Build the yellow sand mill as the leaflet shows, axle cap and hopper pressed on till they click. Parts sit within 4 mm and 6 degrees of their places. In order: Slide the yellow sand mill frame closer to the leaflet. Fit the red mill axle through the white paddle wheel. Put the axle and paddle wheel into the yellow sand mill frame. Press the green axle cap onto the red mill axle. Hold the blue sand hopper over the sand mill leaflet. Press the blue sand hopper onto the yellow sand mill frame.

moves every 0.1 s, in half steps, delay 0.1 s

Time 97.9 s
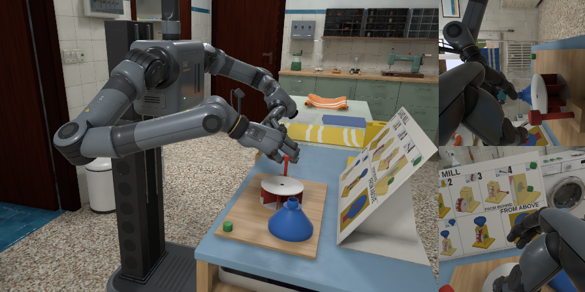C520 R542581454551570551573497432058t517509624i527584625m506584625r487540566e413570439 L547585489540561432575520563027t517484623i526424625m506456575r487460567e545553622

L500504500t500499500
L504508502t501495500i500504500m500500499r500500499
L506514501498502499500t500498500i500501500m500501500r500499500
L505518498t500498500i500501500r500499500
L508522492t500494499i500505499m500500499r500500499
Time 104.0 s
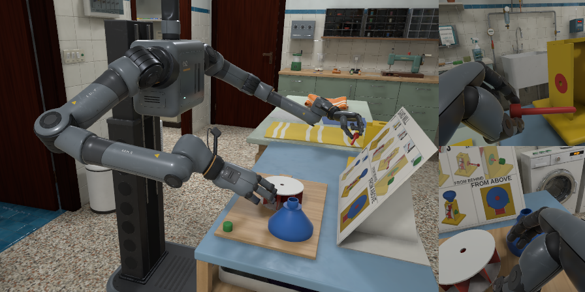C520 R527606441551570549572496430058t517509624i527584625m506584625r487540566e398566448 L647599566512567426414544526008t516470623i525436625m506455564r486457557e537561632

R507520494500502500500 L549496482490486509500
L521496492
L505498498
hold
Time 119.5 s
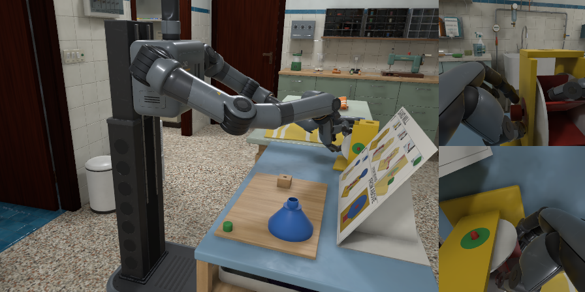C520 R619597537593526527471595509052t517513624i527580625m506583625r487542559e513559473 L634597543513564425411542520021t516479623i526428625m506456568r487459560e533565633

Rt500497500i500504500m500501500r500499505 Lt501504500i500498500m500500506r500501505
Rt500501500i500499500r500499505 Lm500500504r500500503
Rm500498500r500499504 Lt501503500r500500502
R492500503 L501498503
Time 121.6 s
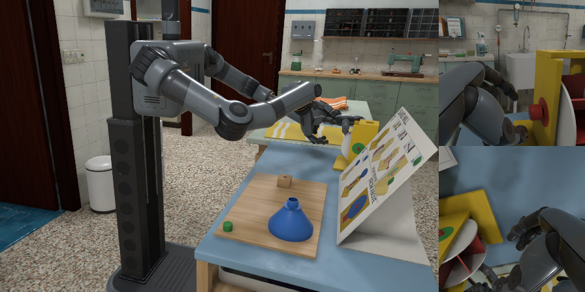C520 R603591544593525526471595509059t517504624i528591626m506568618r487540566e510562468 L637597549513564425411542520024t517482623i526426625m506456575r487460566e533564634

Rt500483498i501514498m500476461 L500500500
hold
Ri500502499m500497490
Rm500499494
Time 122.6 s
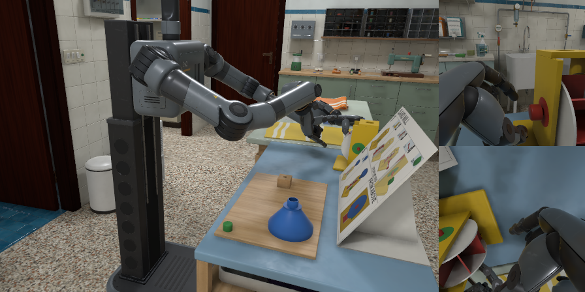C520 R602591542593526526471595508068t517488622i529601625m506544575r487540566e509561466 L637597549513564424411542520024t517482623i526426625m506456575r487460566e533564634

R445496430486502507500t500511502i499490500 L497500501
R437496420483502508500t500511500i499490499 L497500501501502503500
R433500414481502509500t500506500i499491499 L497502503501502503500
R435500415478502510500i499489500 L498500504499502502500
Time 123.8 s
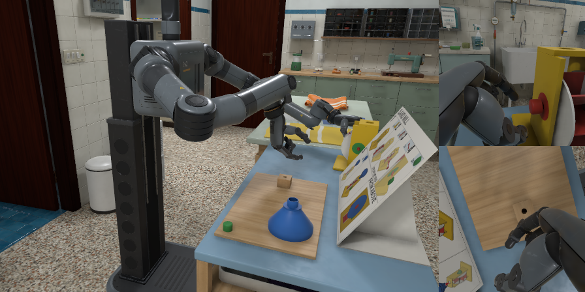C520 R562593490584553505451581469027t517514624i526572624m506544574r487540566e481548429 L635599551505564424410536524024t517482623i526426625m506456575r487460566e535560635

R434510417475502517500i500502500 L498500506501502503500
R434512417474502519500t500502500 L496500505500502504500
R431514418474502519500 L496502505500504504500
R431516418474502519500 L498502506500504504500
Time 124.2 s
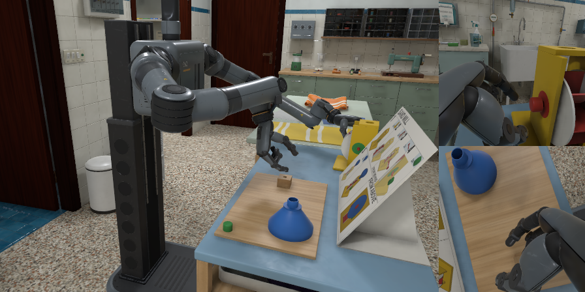C520 R548595471577563494441568456026t517517624i526575625m506544575r487540567e470541422 L634599552502565424409533526024t517482623i526426625m506456575r487460566e536558636

R432516420473502521500 L498502506500502504500
R431518422475504522500 L497500503500502504500
R430518426475504522500 L497502503500502504500
R427518427475504522500 L496502505500502504500
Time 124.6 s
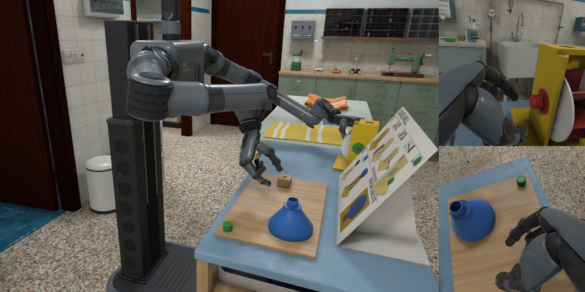C520 R533599453567571480432549446026t517517624i526575625m506544575r487540567e459534419 L633599553498565424409530527024t517482623i526426625m506456575r487460566e536556636

R424520428478502521500 L496502505500502504500
R422520429477504523500 L498502504500502504500
R423520432477504523500 L498502504e501504498
R424520434480504522500 L498502504499502502500
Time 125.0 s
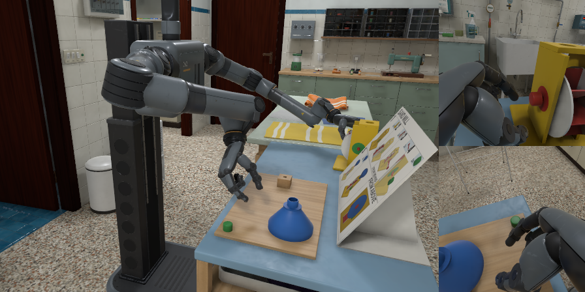C520 R516603437555576465425527440026t517517624i526575625m506544575r487540567e449528418 L632600554495565424408527529024t517482623i526426625m506456575r487460566e536556636

R432518446483504519500 L497502503500504504500
R444514458487504514500 L497500503
R469506476492502508500
hold
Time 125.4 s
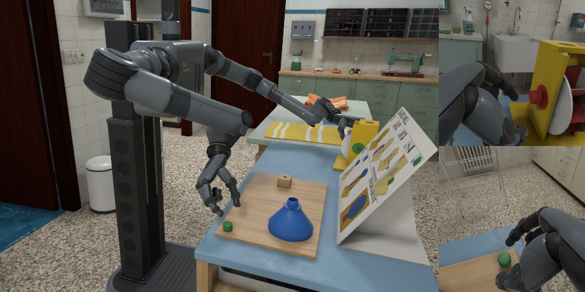C520 R502607425544578455421510439026t517517624i526575625m506544575r487540567e443525418 L632600554492565424408525531024t517482623i526426625m506456575r487460566e537555636

R500500500
hold
Rt500503500i500498500
R500504500 L500498500
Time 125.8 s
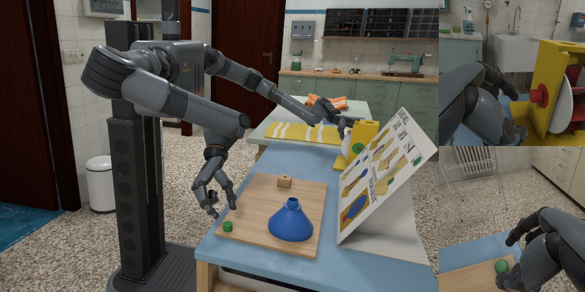C520 R502607425544578455421510440026t517517624i526575625m506544575r487540567e443525418 L632600554492565424408525531024t517482623i526426625m506456575r487460566e537555636

R502510501t500507499i499494499m500500498r500500498
R504516500t500501500i500500501m500501500r500499500
R506520496t501504500i500497500m500500499r500500499
R507524494t500499500i500501500m500500501r500500501
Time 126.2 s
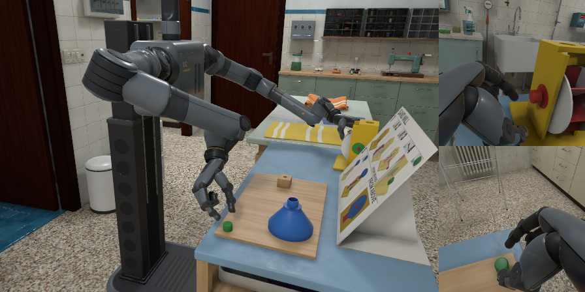C520 R503610425544578455421510440020t517522623i526572625m506544574r487540566e444527418 L632600554492565424408525531024t517482623i526426625m506456575r487460566e537555636

R508526492t500499500
R508522492
R507516494
R503508497
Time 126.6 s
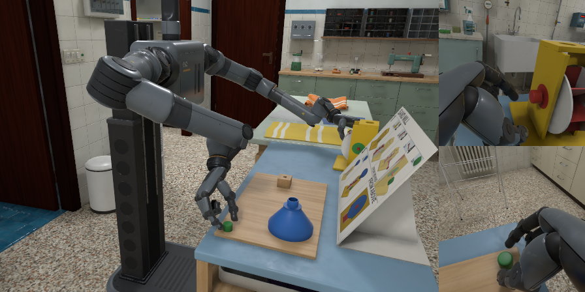C520 R505615423544578455421510440020t517521623i526572625m506544575r487540567e446531418 L632600554492565424408525531024t517482623i526426625m506456575r487460566e537555636

hold
hold
Rt500502500i500498500
Rt500504500i500496500
Rt500504500
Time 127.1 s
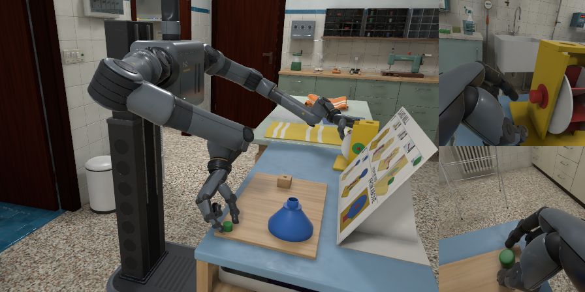C520 R505615423544578455421510440018t517523623i526570625m506544575r487540567e446531418 L632600554492565424408525531024t517482623i526426625m506456575r487460566e537555636

Rt500504500i500496500
Rt500503500i500496500
Rt500503500i500496500
Rt500503500i500496500
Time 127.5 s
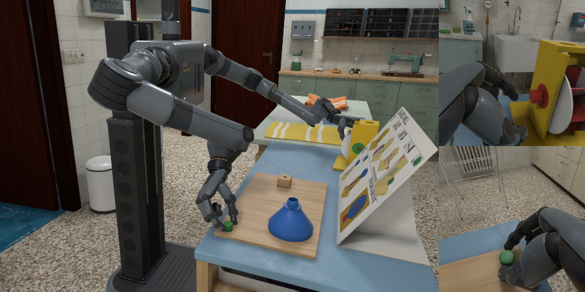C520 R505615423544578455421510440010t517528624i525565625m506544575r487540567e446531418 L632600554492565424408525531024t517482623i526426625m506456575r487460566e537555636

Rt500504500i500498500
Rt500502499i500498499
Rt501506498i500494498m500500498r500500498
Rt501509498i499490497m500500497r500500497
Rm500500497r500500497
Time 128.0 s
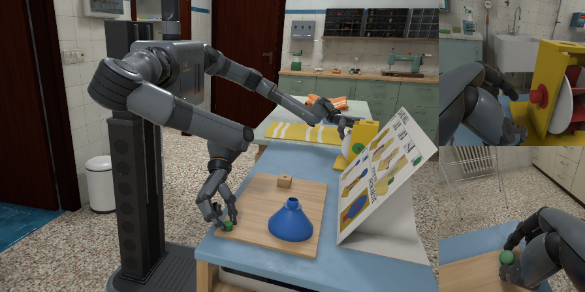C520 R505615423544578455421510440009t517529623i525564624m506544573r487540565e446531418 L632600554492565424408525531024t517482623i526426625m506456575r487460566e537555636

Rt501509498m500500497r500500497
Rm500500497r500500497
Rm500500497r500500497
R500498500m500500497r500500497
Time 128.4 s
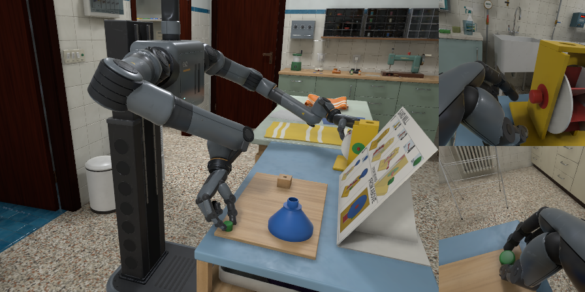C520 R505615423544578455421510440008t516529623i525563624m506544569r487540561e446531418 L632600554492565424408525531024t517482623i526426625m506456575r487460566e537555636

R500482500
R502466501t502509498m500500497r500501497
R503452503
R509450508503500499500m500500497
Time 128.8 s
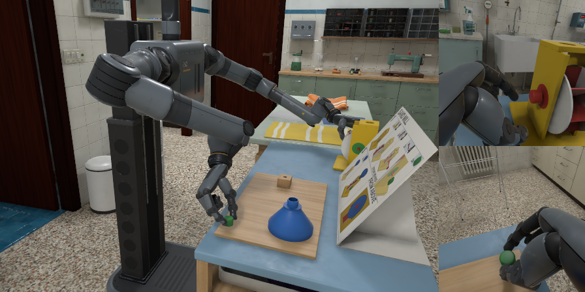C520 R505609423544578455421510440008t516529623i525563624m506544566r487541558e445527418 L632600554492565424408525531024t517482623i526426625m506456575r487460566e537555636

R534462521509500495500m500501498r500501499
R558478536513500490500
R577492549519498486500 L501502498
R585498556524498484500
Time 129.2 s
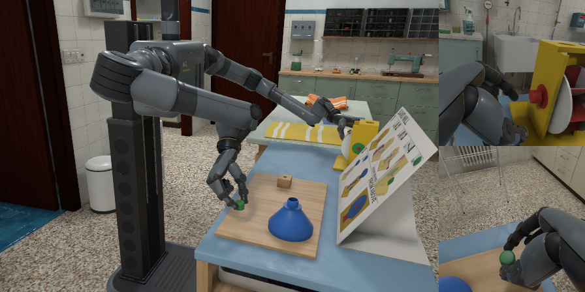C520 R516603431549579463422521441009t516529623i525563624m506545564r487542557e450528418 L632600554492565424408525531024t517482623i526426625m506456575r487460566e537555636

R584498563527498483500
R582496568528498482500 L498498499
R581494570528500482500
R576492570530500482500 L498500499
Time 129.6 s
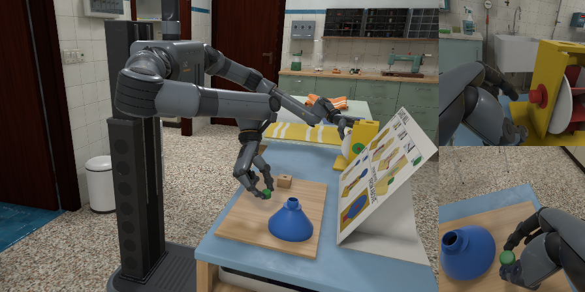C520 R537602448560578481427544448009t516529623i525563624m506545564r487542557e461536419 L632600554492565424408525531024t517482623i526426625m506456575r487460566e537555636

R575490574531498483500 L499500497
R572488575532498481500
R571488577532500481500
R569488576534500482500 L498500499
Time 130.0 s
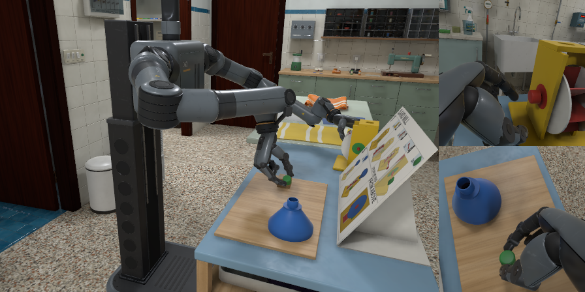C520 R553600466569572499433564462009t516529623i525563624m506545564r487542557e470543423 L632600554492565424408525531024t517482623i526426625m506456575r487460566e537555636

R571488577536500483500 L499500497
R570488574536500483500
R572488575536500483500
R574492571535500485500 L498500499
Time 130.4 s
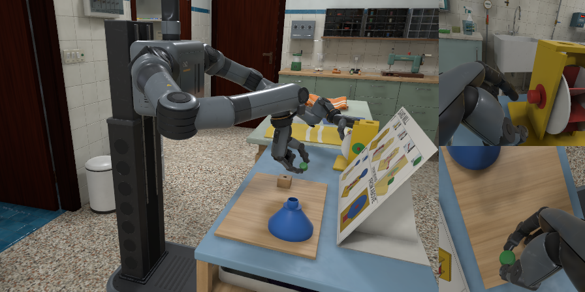C520 R566598481576563515440577479009t516529623i525563624m506545564r487542557e479550428 L632600553492565424408525531024t517482623i526426625m506456575r487460566e537555636

R579494569535500485500
R582496566535498485500 L498500499
R584500563535498485500t503509498r500501499 L499500497
R588502558534500487500
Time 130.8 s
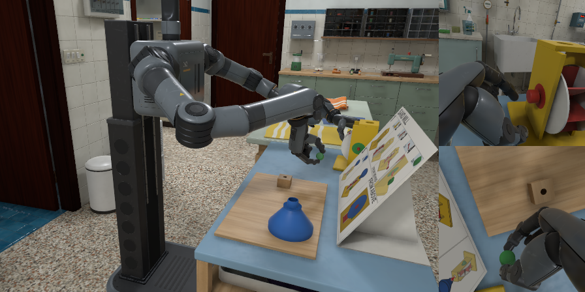C520 R584596497582549530448586500009t516529623i525563624m506545564r486542557e488558437 L631600553492565424408525531024t517482623i526426625m506456575r487460566e537555636

R591504552532500488500
R596508550531500489500
R596512544528500490500 L498500499
R596514540526498490500
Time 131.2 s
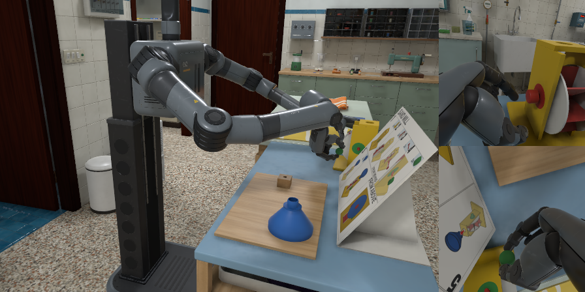C520 R605598509584536540453586520009t517529623i525563624m506545564r486543556e499563450 L631600553492565424408525531024t517482623i526426625m506456575r487460566e537555636

R585514530524498491500
R567512522518500493500 L500498500
R536508511
R511502500
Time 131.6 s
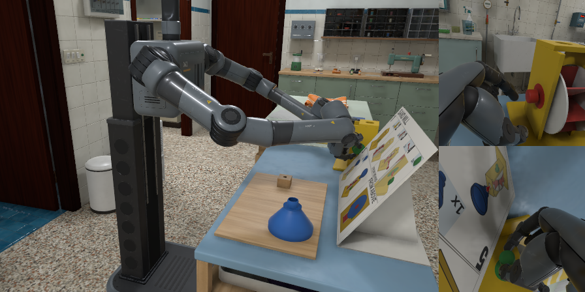C520 R619600515585527545457584531009t517529623i525563624m506545564r486543556e506563463 L631600553492565424408525531024t517482623i526426625m506456575r487460566e537555636

R500500496
hold
hold
hold
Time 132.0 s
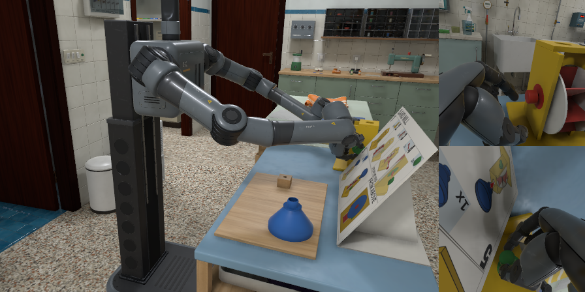C520 R619600514585527545457585531009t517529623i525563624m506545564r486543556e506564463 L631600553492565424408525531024t517482623i526426625m506456575r487460566e537555636

R500504504503502499500 L497502492
R502506510 L494502484
R505506513 L493502482
R508504512 L496500485
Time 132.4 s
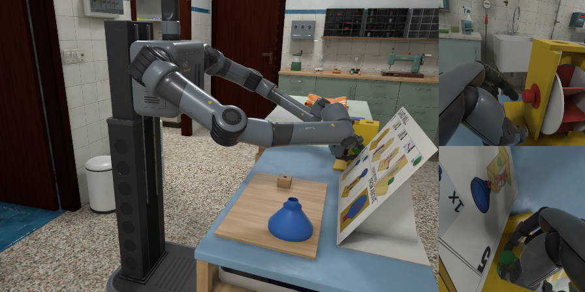C520 R620601516586526544458584533009t517529623i525563624m506545564r486543556e507564464 L630601550492565424408525531024t517482623i526426625m506456575r487460566e537556636

R506502511 L496500489
R504500511 L496500494
R502500510 L495500496
R501498507 L497500497
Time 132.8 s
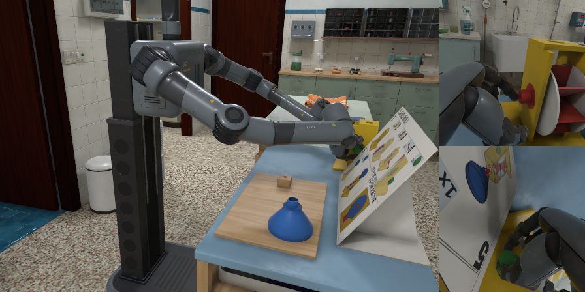C520 R621601518586526544458585533009t517529623i525563624m506545564r486543556e508564466 L630601549493565424408525530024t517482623i526426625m506456575r487460566e537556636

hold
R501500503
hold
hold
